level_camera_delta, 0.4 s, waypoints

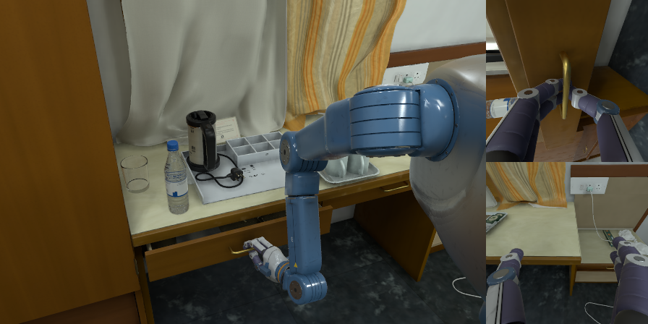R 825 548 1105, -35 36 87, 92 -4 39, 126, tips 0 -75 146, 12 74 147, -12 74 147. L 24 782 832, -55 23 80, 9 97 -22, 0, tips 0 3 143, 12 -1 144, -12 -4 145. Camera 1384, 0 51 86, 100 0 0

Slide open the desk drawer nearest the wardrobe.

R500500499500500500500t500500500i500500500m500500500 L531500420473503488501t500483490i500513494m500513493
